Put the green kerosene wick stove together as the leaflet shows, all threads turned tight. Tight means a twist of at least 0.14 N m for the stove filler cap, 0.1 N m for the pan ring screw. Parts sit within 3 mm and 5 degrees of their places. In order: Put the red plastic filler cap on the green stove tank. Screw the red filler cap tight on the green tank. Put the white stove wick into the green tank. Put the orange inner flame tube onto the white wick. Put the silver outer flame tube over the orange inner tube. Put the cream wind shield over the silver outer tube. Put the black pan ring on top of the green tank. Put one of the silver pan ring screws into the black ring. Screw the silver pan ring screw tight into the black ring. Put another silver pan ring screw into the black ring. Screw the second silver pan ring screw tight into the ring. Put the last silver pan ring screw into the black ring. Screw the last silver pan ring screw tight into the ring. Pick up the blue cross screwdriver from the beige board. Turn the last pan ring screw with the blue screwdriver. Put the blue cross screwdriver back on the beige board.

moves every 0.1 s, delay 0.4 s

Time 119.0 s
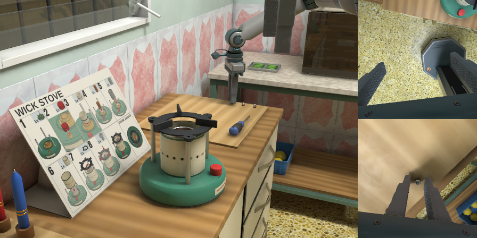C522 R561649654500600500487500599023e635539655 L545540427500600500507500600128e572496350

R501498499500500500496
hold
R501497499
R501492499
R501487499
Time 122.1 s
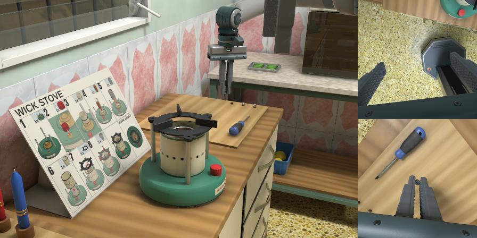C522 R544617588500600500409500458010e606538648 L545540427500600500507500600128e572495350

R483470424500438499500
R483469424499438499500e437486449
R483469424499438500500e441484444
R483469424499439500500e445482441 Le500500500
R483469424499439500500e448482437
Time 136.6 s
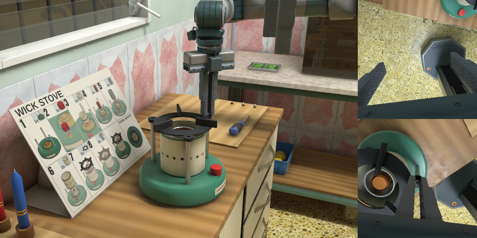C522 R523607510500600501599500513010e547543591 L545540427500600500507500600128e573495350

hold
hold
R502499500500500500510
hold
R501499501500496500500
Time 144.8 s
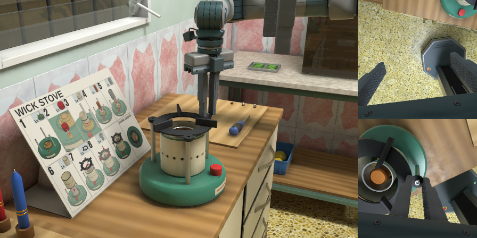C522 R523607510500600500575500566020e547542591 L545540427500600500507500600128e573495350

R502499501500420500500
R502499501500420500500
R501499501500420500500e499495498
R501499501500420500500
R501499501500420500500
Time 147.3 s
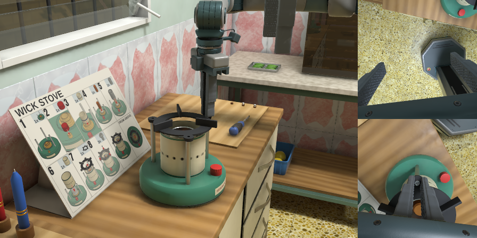C522 R523607510500600500541500409010e547535592 L545540427500600500507500600128e573495350

R501500501500558501497
R501500501500571501497
R501500501500577500497e500504500
R501500501500579500497
R501500501500580500497
R501500501500581500497
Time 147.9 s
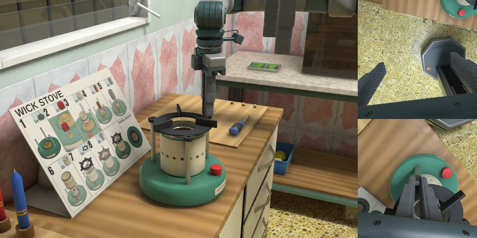C522 R523607510500600500506500400010e547536592 L545540427500600500507500600128e573495350

R501500501500581500497e500503500
R501500501500581500497
R501500501500580500497
R501500502500580500497
R501500502500580500497
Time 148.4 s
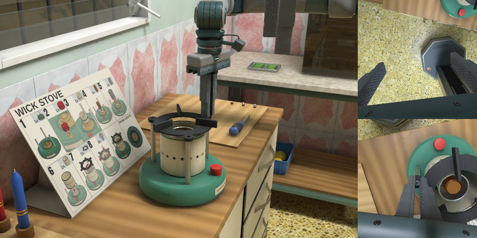C522 R523607510500600500417500444010e547537591 L545540427500600500507500600128e573495350

R502500502500580500497e500504499
R502500502500580500497
R502500501500580500497
R502500501500580500500
R502500501500580500500
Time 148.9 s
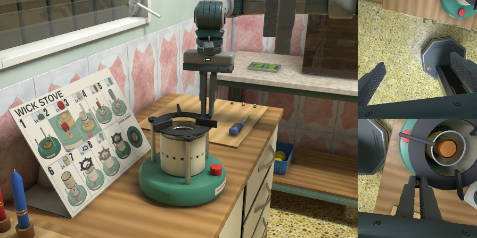C522 R523607510500600500411500545010e547539591 L545540427500600500507500600128e573495350

R502500501500580500500e500506499
R502500501500580500500
R502500501499580500500
R502500501499580500500
R502500501499580500500e501507500
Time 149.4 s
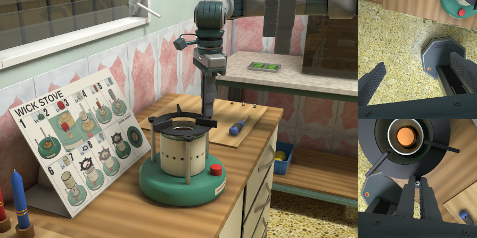C522 R523607510500600500496500600010e547541591 L545540427500600500507500600128e573495350

R502500501499580500500
R502500501500567500500
R502500500500545500500
hold
hold
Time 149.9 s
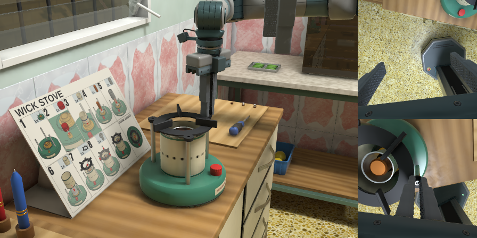C522 R523607510500600500585500553010e547543591 L545540427500600500507500600128e573495350

hold
hold
hold
R502500500500500500509
hold
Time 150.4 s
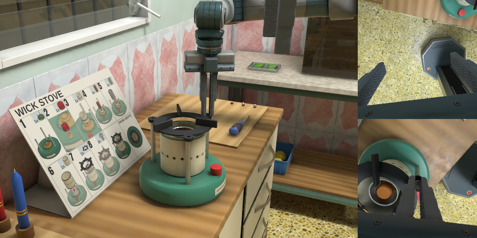C522 R523607510500600500600500506010e547544591 L545540427500600500507500600128e573495350

hold
R501500501
R501500501500487500500
R501500501500464500500
R501500501500442500500e499495499
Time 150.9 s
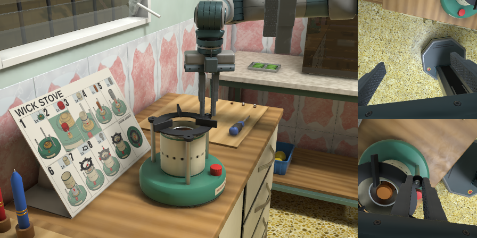C522 R523607510500600500600500505019e547544591 L545540427500600500507500600128e573495350

R501500500500428500500
R501500500500422500500
R501500500500421500500
R501500501500420500500e499493499
R501500501500420500500
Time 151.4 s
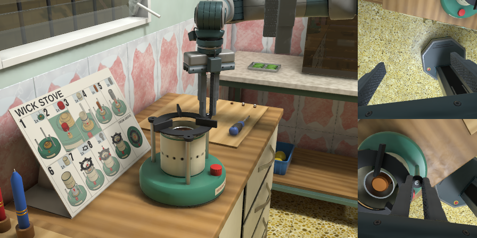C522 R523607510500600500587500549019e547543591 L545540427500600500507500600128e573495350

R501500502500420500500
R501500501500420500500
R501500501500420500500
R501500501500420500500e499496498
R501500501500420500500
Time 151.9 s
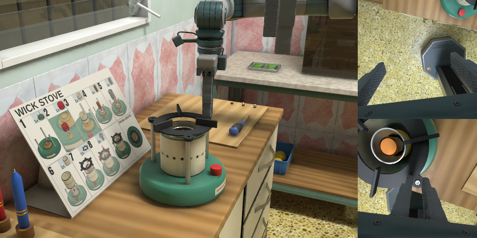C522 R523607510500600500501500600019e547540591 L545540427500600500507500600128e573495350

R501500501500420500500
R501500501500420500500
R501500500500420500500e499494499
R501500500500420500500
R501500500500420500500
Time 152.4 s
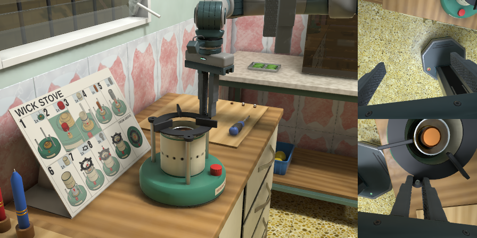C522 R523607510500600500413500550019e547539591 L545540427500600500507500600128e573495350

R502500501500419500500
R501500501500419500500
R502500501500420500500e500496501
R502500501500420500500
R502500500500420500500
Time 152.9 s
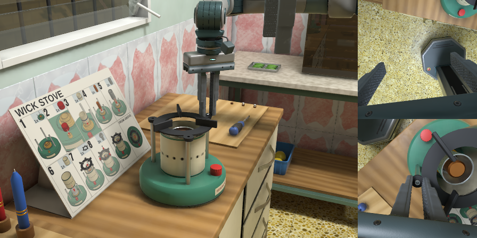C522 R523607510500600500420500440019e547537591 L545540427500600500507500600128e573495350

R502500500500420500500
R501500501500432500500
R501500501500455500500
R501500502500477500493
hold
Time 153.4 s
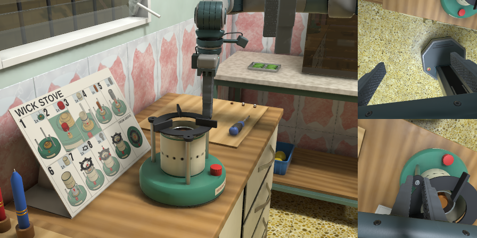C522 R523607510500600500513500401019e547536591 L545540427500600500507500600128e573495350

R501500502500497500495
hold
R501500501500500500496
hold
R501500501500513500500e500500500
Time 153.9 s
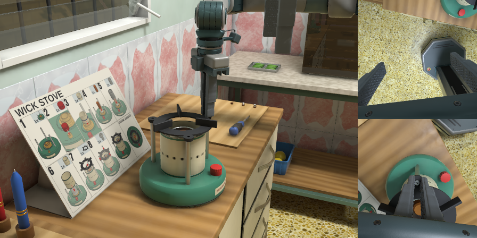C522 R523607510499600500541501409010e547536591 L545540427500600500507500600128e573495350

R501500501500536500500
R501500501500558500500
R501500501499572500500e500501500
R501500501500577500500
R501500501500579500500
R501500501500580500500
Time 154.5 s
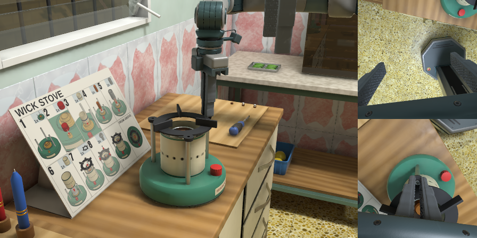C522 R523607510500600500516500401010e547536591 L545540427500600500507500600128e573495350

R501500501500581500500
R501500501500581500500
R501500501500581500500
R501500501500581500500e500504499
R501500501500581500500
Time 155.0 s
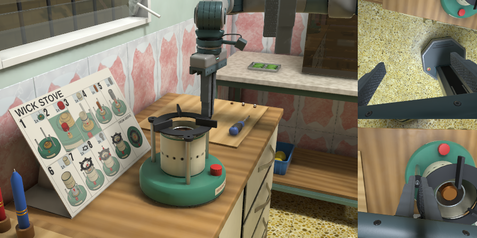C522 R523607510500600500431500428010e547537591 L545540427500600500507500600128e573495350

R501500501500581500500
R501500501500580500500
R501500501500580500500e500506499
R501500501500580500500
R501500501500580500500
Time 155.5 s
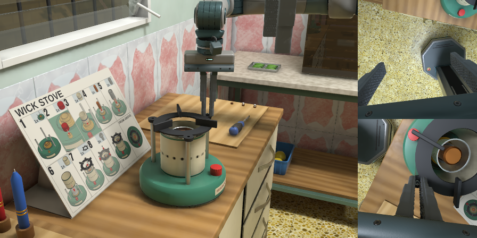C522 R523607510500600500403500525010e547538591 L545540427500600500507500600128e573495350

R502500501500580500500e500505499
R502500501500580500500
R502500501500580500500
R501500501500580500500
R501500501500580500500e500505499
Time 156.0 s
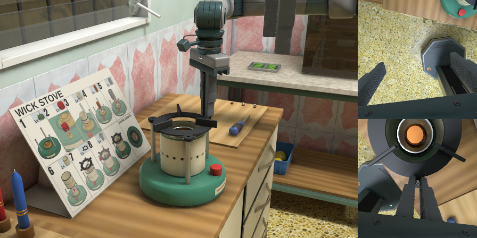C522 R523607510500600500485500599010e547541591 L545540427500600500507500600128e573495350

R501500501500580500500
R501500501500580500500
R501500501500568500500
R501500501500546500500
hold
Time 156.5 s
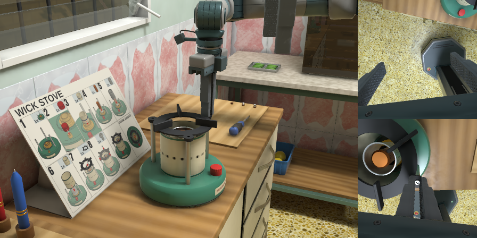C522 R523607510500600500572500570009e547542591 L545540427500600500507500600128e573495350

hold
hold
hold
hold
R501500501500500501513
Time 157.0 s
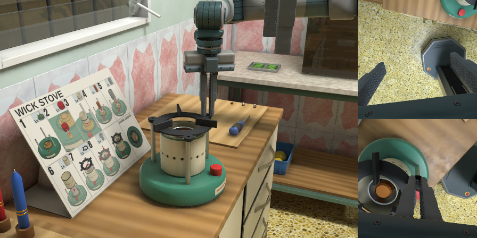C522 R523607510500600500600500506010e547544591 L545540427500600500507500600128e573495350

hold
hold
hold
hold
hold
